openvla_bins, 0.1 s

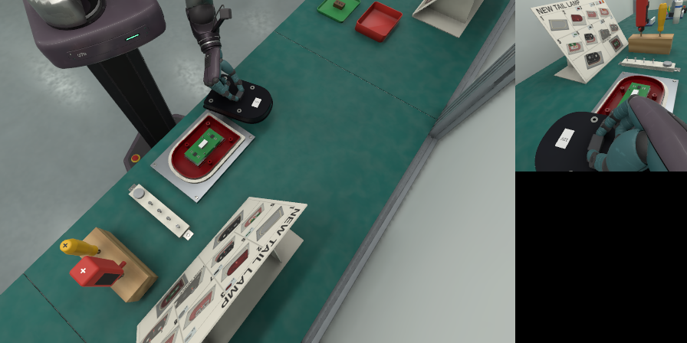R -60 -233 809, 65 54 53, -41 84 -35, 10, tips 16 29 124, 15 64 125, 6 45 63, -10 43 56, -22 42 51. Base. Camera 753, 0 -39 -92

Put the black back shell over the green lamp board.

124 133 126 128 134 142 0 128 128 128 128 128 128 128 128 128 128 128 128 128 128 128 128 128 128
